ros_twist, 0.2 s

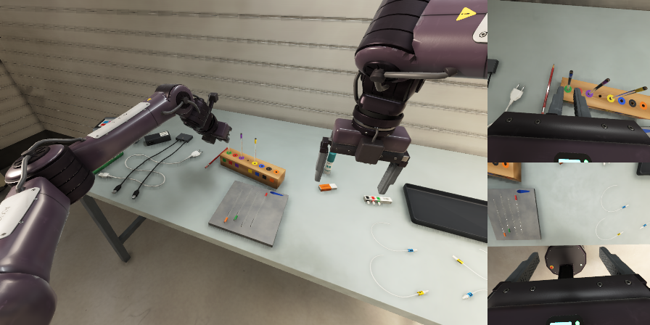R 505 -79 1055, 0 0 -100, 0 -100 0, 110. L 752 301 935, 65 -9 -75, -13 -99 0, 17. Camera 138 28 1352, 75 24 -62, 30 -95 0

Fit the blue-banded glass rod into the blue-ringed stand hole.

right_twist: {linear: {x: 0.002, y: 0.000, z: -0.001}, angular: {x: 0.00, y: 0.00, z: 0.00}}
right_gripper: {position: 0.110}
left_twist: {linear: {x: 0.104, y: -0.013, z: -0.056}, angular: {x: 0.00, y: 0.00, z: 0.00}}
left_gripper: {position: 0.017}
